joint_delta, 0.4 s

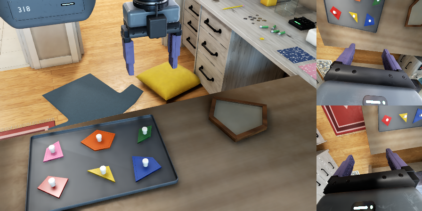R joints 137 -9 145 59 84 60 -120, 589 -253 440, 0 0 -100, 0 100 0, 94. L joints 135 8 -139 66 -75 55 132, 591 182 402, 0 0 -100, 5 100 0, 80. Torso joints 706. Base. Camera 1081 21 717, -73 26 -64, 33 94 1

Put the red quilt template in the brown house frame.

L435518609601546379603453 B500500500
